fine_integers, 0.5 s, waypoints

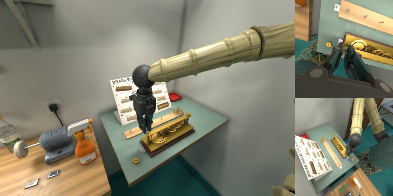R 531 -122 997, 0 0 -100, 28 -96 0, 13. Base. Camera 137 -25 1350, 86 -24 -46, -27 -96 0
53072,-12181,99650,31073,4501,50,1310,0,0,0

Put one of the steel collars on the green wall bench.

53864,-5850,98655,31014,4681,39,946,2,1,0
